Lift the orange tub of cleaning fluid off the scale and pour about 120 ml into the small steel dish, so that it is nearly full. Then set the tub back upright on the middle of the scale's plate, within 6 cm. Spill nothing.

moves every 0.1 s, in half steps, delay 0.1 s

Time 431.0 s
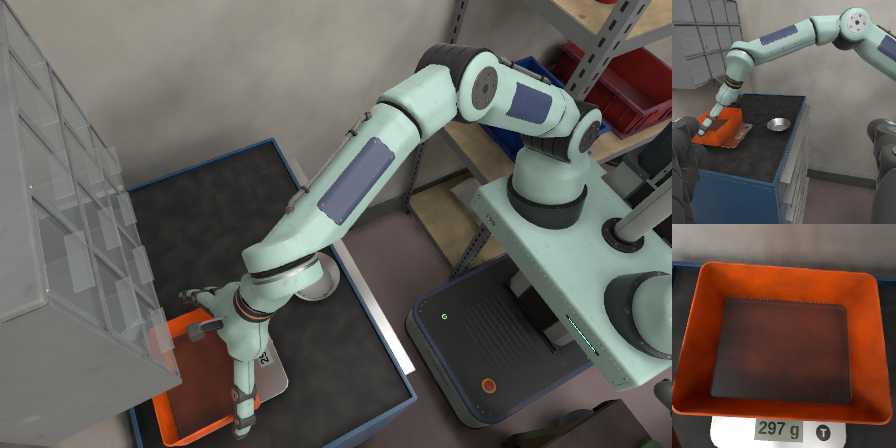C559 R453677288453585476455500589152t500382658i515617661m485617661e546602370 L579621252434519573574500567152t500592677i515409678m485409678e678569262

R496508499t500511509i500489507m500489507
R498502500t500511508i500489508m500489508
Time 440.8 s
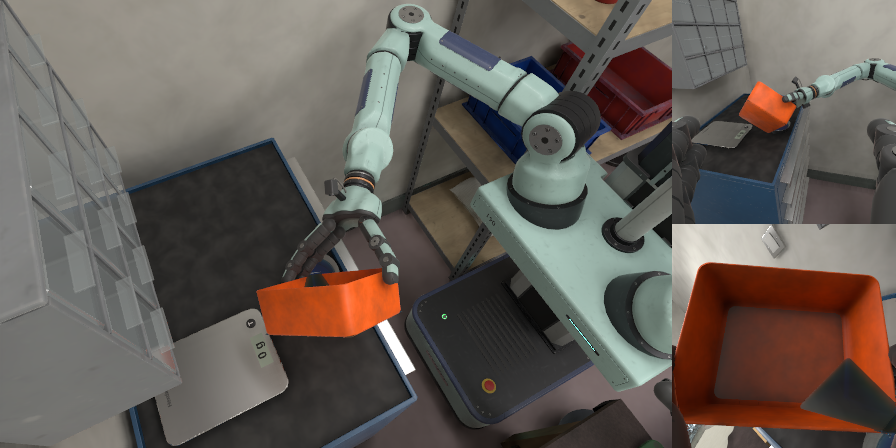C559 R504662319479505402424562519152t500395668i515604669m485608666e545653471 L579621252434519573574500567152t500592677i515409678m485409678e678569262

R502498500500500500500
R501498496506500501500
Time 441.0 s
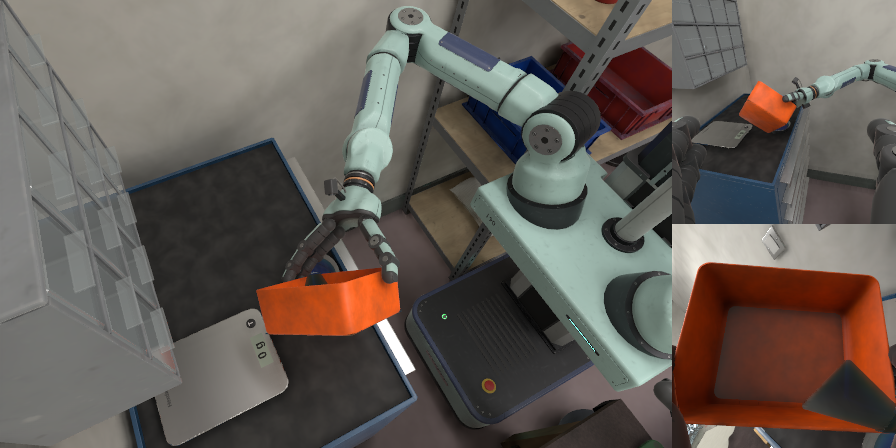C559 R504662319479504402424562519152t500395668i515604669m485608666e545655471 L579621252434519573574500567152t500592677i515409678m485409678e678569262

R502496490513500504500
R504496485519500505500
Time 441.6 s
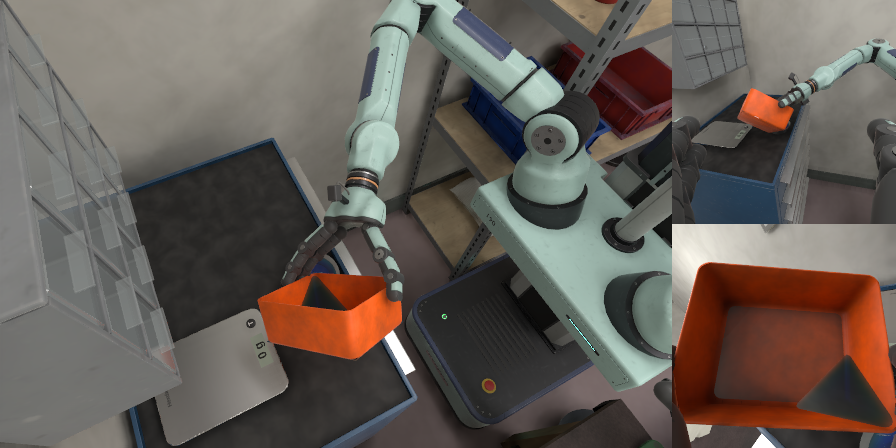C559 R505662314479523405421554531152t500395668i515604669m485608666e545629464 L579621252434519573574500567152t500592677i515409678m485409678e678569262

R501498494512500502500
hold
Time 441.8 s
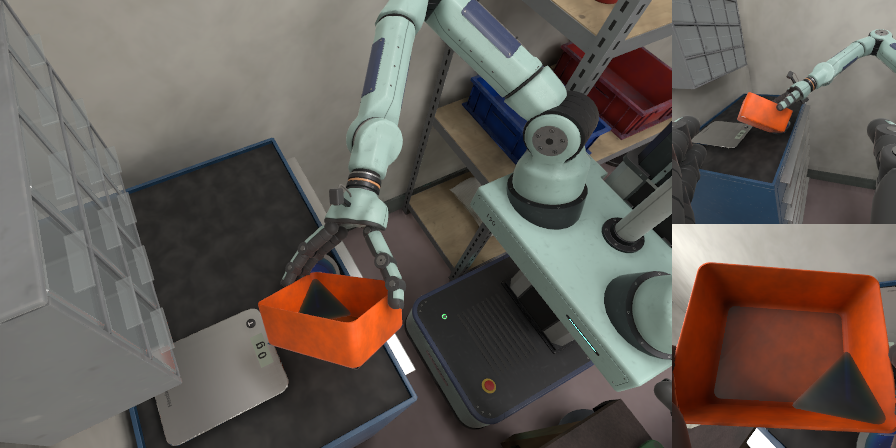C559 R505662313478529407420550534152t500395668i515604669m485608666e547619460 L579621252434519573574500567152t500592677i515409678m485409678e678569262

hold
R500498500
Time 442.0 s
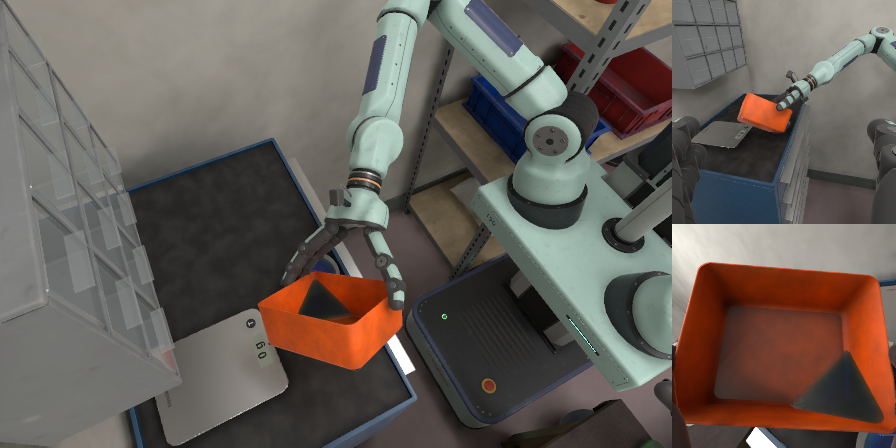C559 R505662313478530407420550535152t500395668i515604669m485608666e547617459 L579621252434519573574500567152t500592677i515409678m485409678e678569262

hold
hold
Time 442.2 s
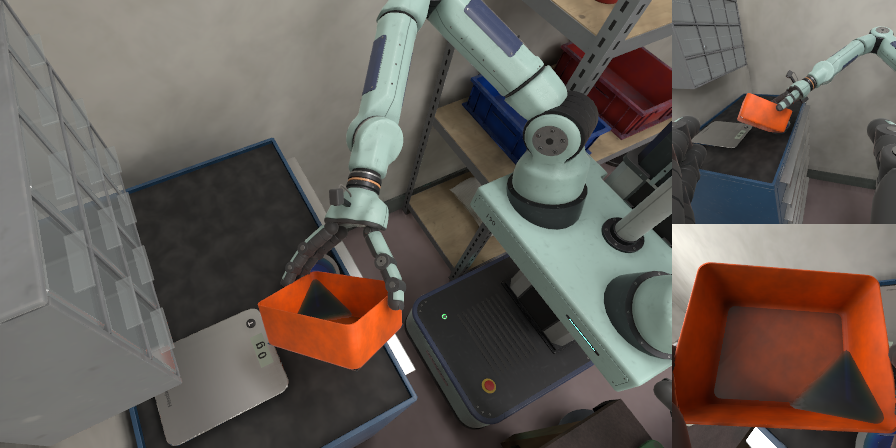C559 R505662313478530407420550535152t500395668i515604669m485608666e547617459 L579621252434519573574500567152t500592677i515409678m485409678e678569262

hold
hold
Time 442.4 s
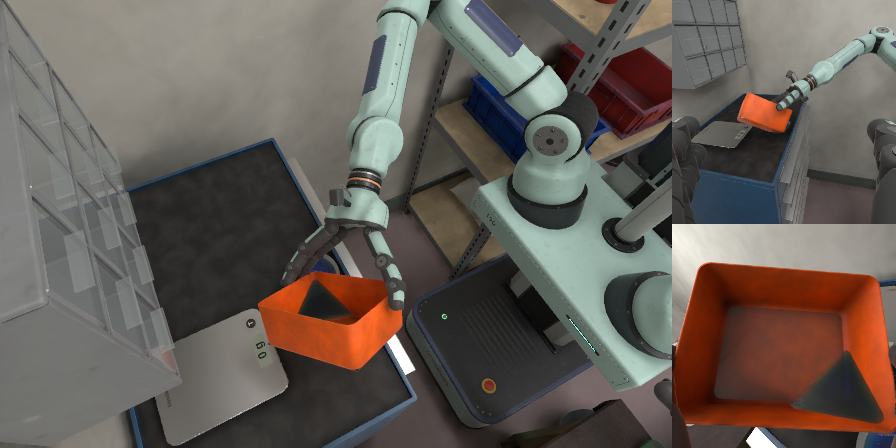C559 R505662313478530407420550535152t500395668i515604669m485608666e547617459 L579621252434519573574500567152t500592677i515409678m485409678e678569262

hold
hold
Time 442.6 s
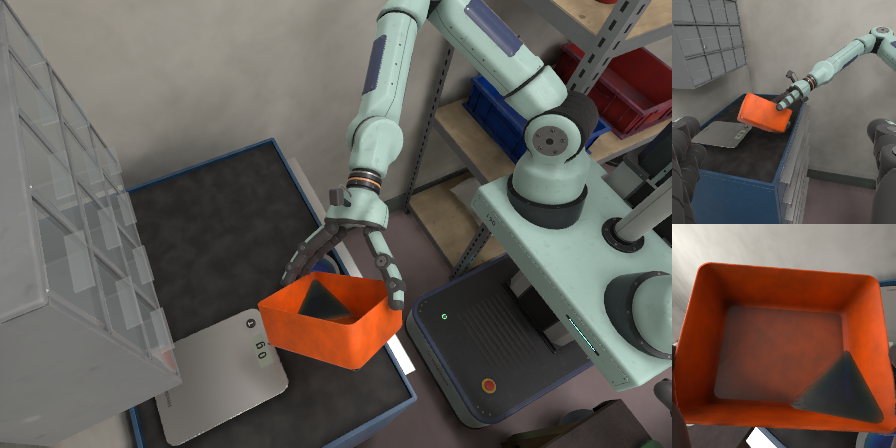C559 R505662313478530407420550535152t500395668i515604669m485608666e547617459 L579621252434519573574500567152t500592677i515409678m485409678e678569262

hold
hold
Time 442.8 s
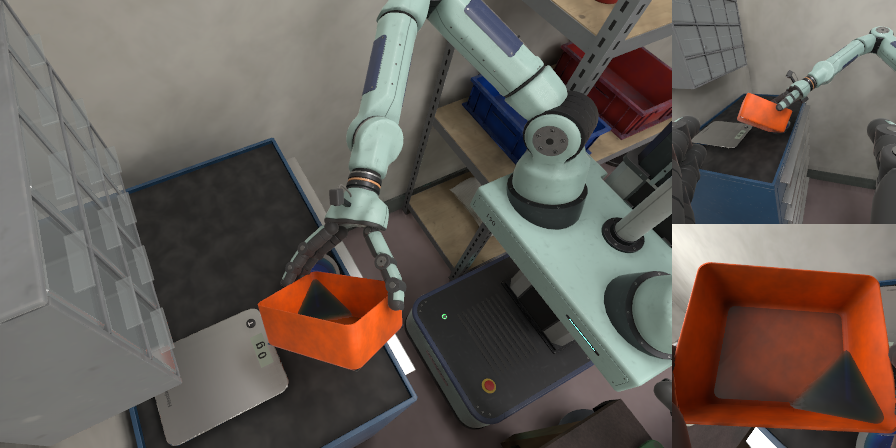C559 R505662313478530407420550534152t500395668i515604669m485608666e547617459 L579621252434519573574500567152t500592677i515409678m485409678e678569262

hold
hold
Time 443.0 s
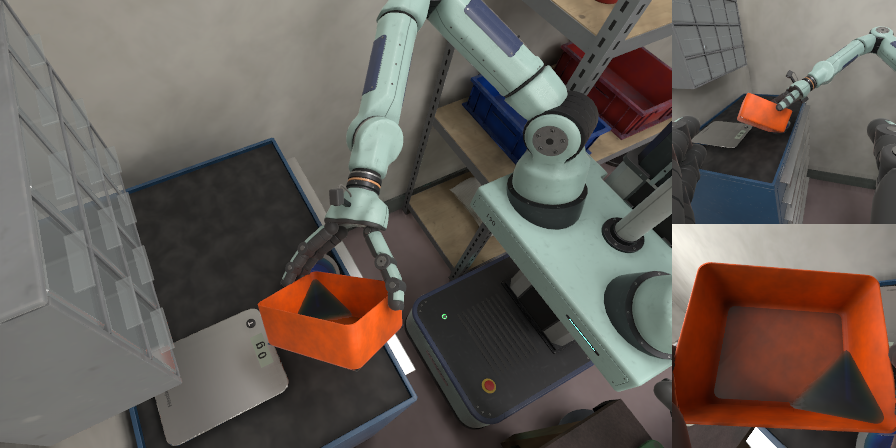C559 R505662313478530407420550534152t500395668i515604669m485608666e547617459 L579621252434519573574500567152t500592677i515409678m485409678e678569262

hold
hold
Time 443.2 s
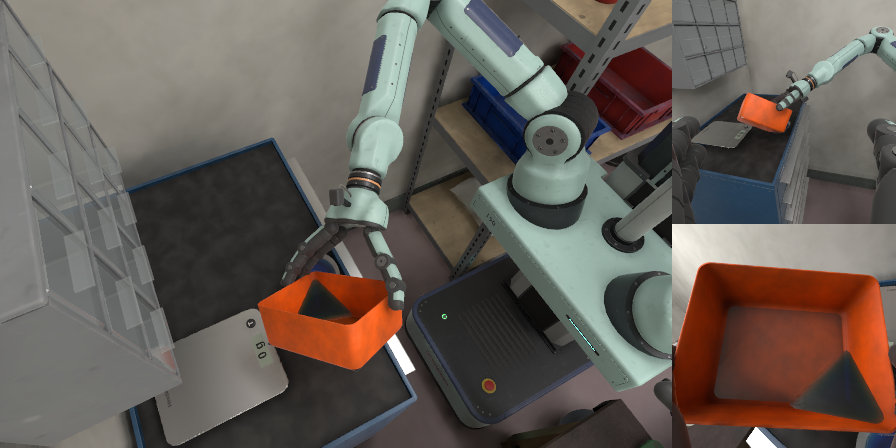C559 R505662313478530407420550534152t500395668i515604669m485608666e547617459 L579621252434519573574500567152t500592677i515409678m485409678e678569262

R502498498504500501500
R502498498507500503500
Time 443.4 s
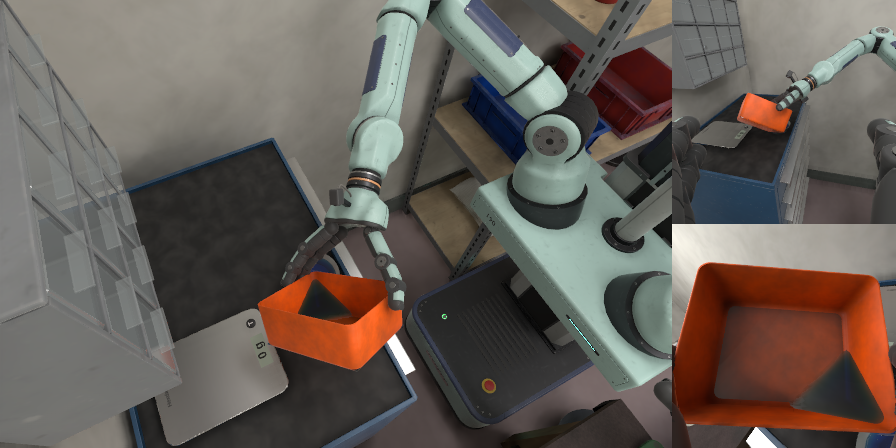C559 R505662313478530407420550535152t500395668i515604669m485608666e547617459 L579621252434519573574500567152t500592677i515409678m485409678e678569262

R501496494513500504500
R501496492519500503500
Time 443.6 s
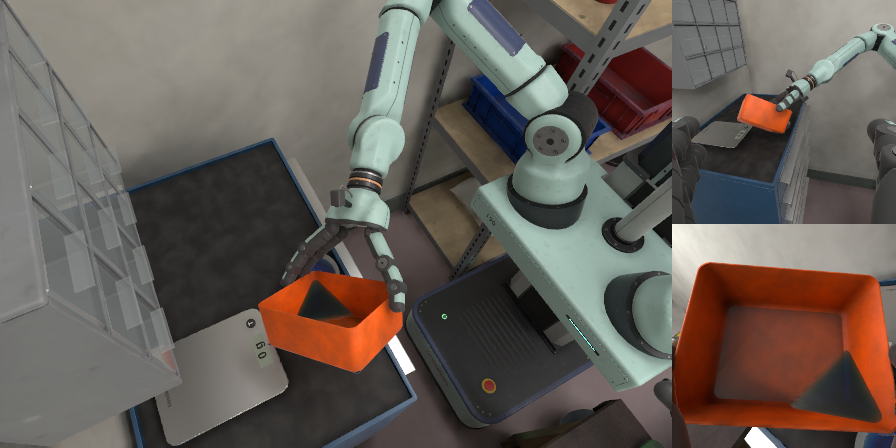C559 R506662313478533408420548536152t500395668i515604669m485608666e548614457 L579621252434519573574500567152t500592677i515409678m485409678e678569262

R502494488525500504500
R500494486529502506500
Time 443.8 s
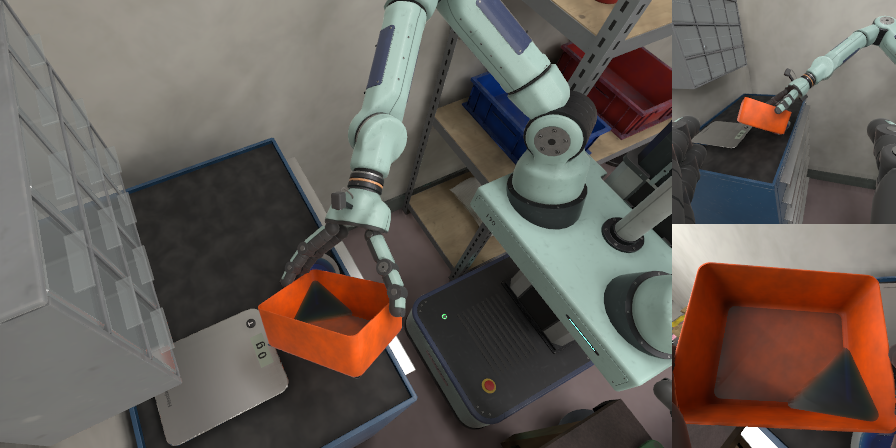C559 R506662312478539411419544539152t500395668i515604669m485608666e550607453 L579621252434519573574500567152t500592677i515409678m485409678e678569262

R498492486529502506500
R494492487525502506500
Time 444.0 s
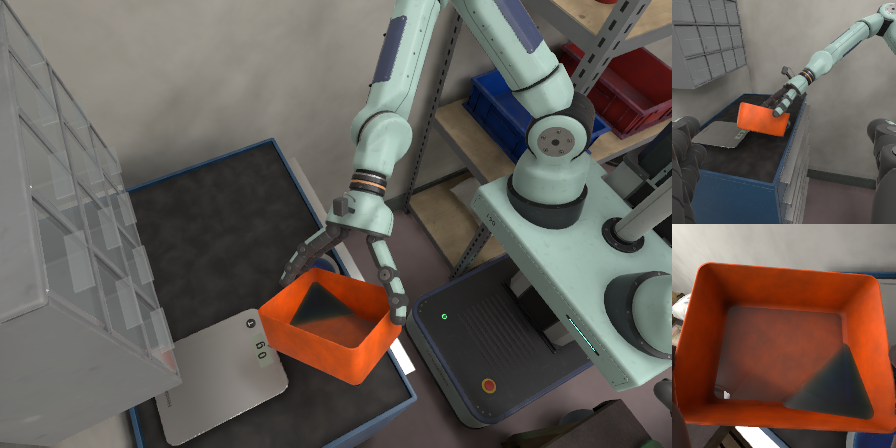C559 R506662310476548416418537544152t500395668i515604669m485608666e554597446 L579621252434519573574500567152t500592677i515409678m485409678e678569262

R490494489523504505500
R486496490523504505500
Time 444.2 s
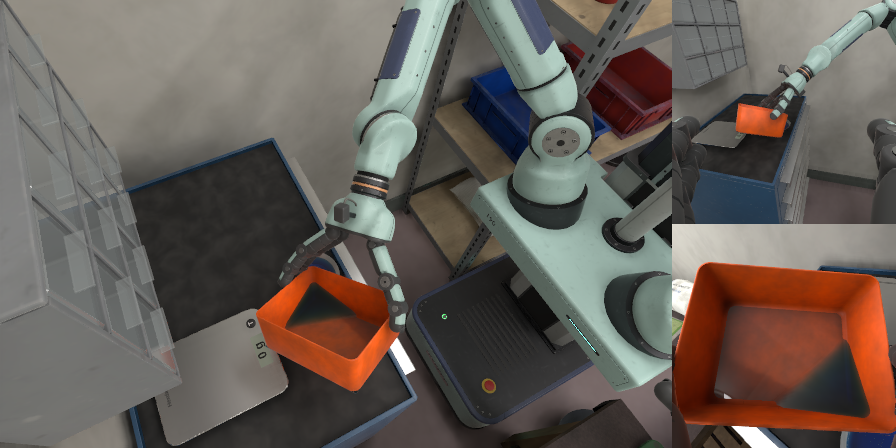C559 R505662309475555420418532548152t500395668i515604669m485608666e558589439 L579621252434519572574500567152t500592677i515409678m485409678e678569262

R486496488521504503500
R484494488519504503500e520470444
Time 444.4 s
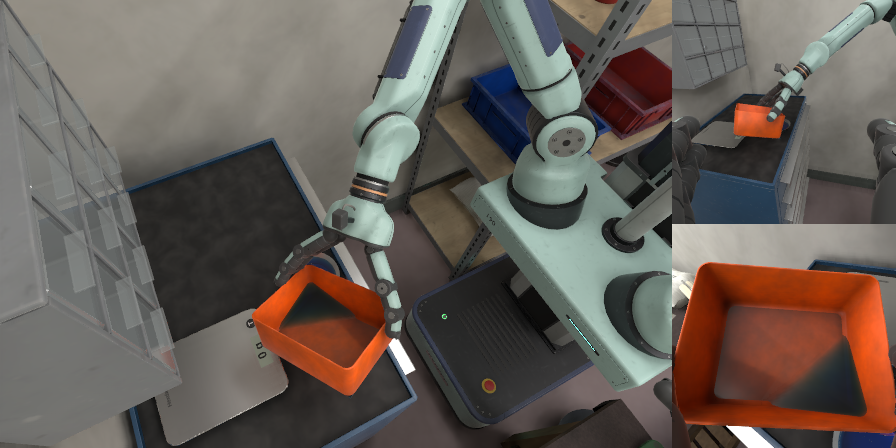C559 R503662308473560425418527551152t500395668i515604669m485608666e561583431 L579621252434519572574500567152t500592677i515409678m485409678e678569262

R478496489521506503500e512478448
R470498488521508503500e504484447
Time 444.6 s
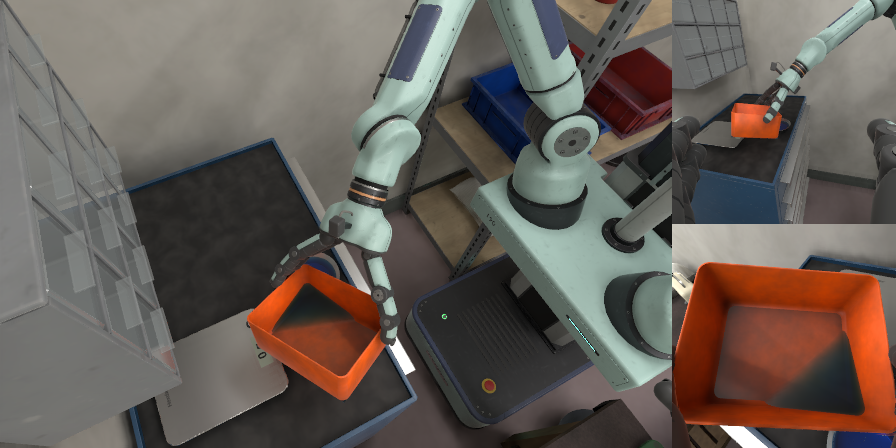C559 R502661307472565430419522554152t500395668i515604669m485608666e563580426 L579621252434519572574500567152t500592677i515409678m485409678e678569262

R463500485521508503500e496492446
R449504481521512503500e483504440
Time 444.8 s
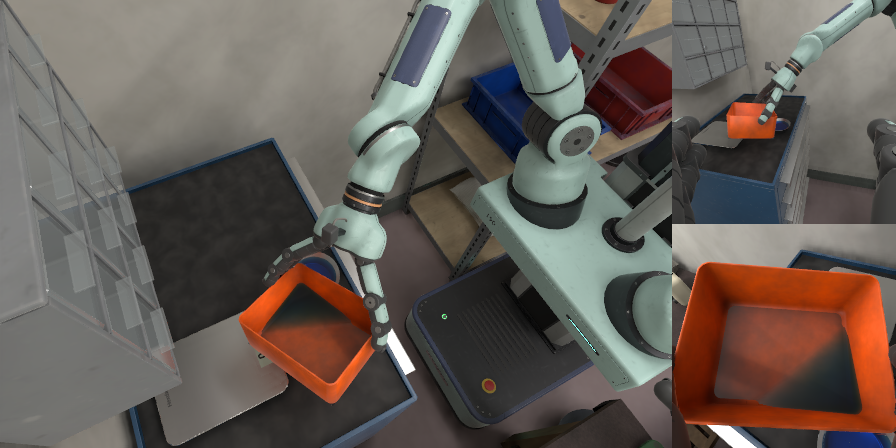C559 R498662305469570435420518557152t500395668i515604669m485608666e564578420 L579621252434519572574500567152t500592677i515409678m485409678e678569262

R430506476523518503500e473512427
R419510470521522503500e467518416
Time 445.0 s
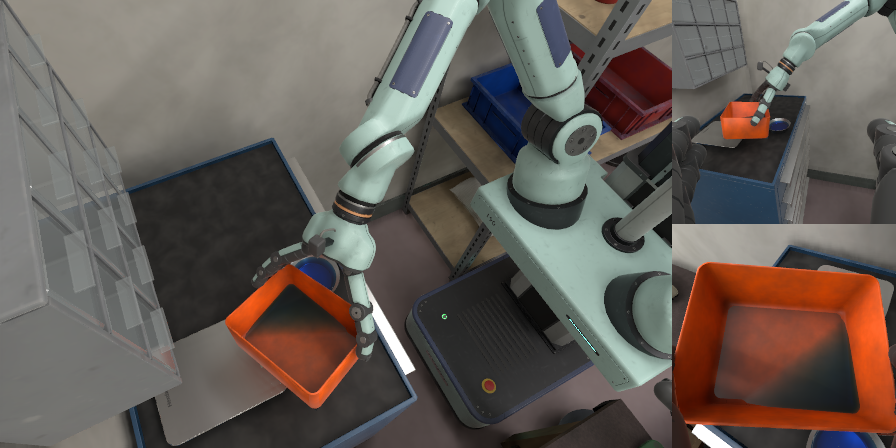C559 R492662303466574443423512562152t500395668i515604669m485608666e562578414 L579621252434519572574500567152t500592677i515409678m485409678e678569262

R418512466518524501500
R418514468514526500500
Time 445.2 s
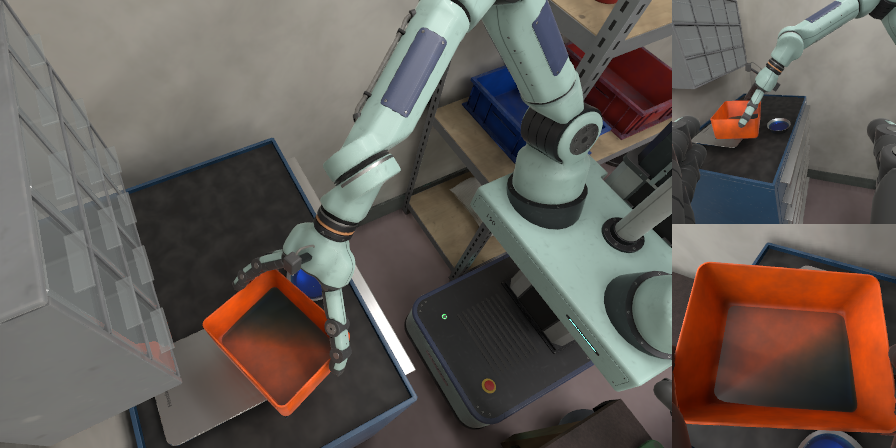C559 R483664300461578451428507569152t500395668i515604669m485608666e559580406 L579621252434519572574500567152t500592677i515409678m485409678e678569262

R418516468510528501500
R416516468509528503500
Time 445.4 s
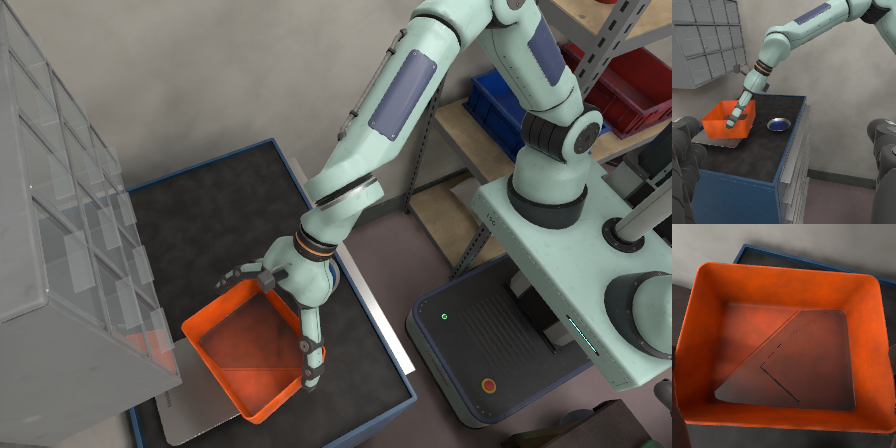C559 R474665297457581459435504576152t500395668i515604669m485608666e555584397 L579621252434519572574500567152t500592677i515409678m485409678e678569262

R418518466509528503500
R425522469508526501500
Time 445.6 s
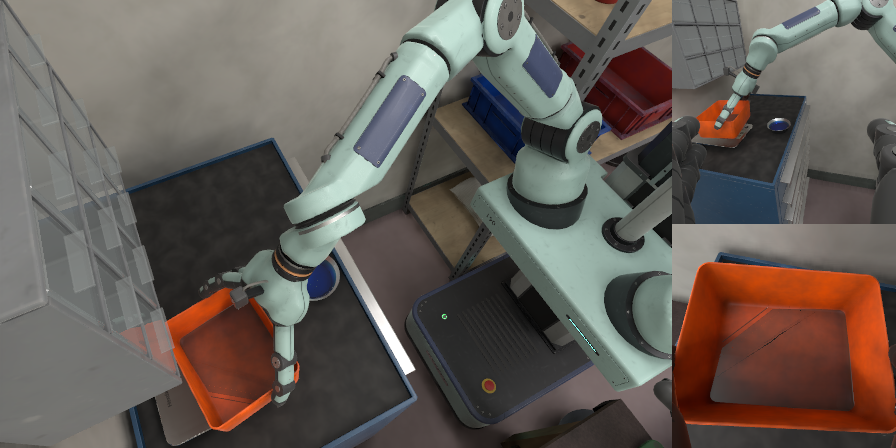C559 R465667293453582466443501582152t500395668i515604669m485608666e552588387 L579621252434519572574500567152t500592677i515409678m485409678e678569262

R433530472506522501500
R455538482504516501500
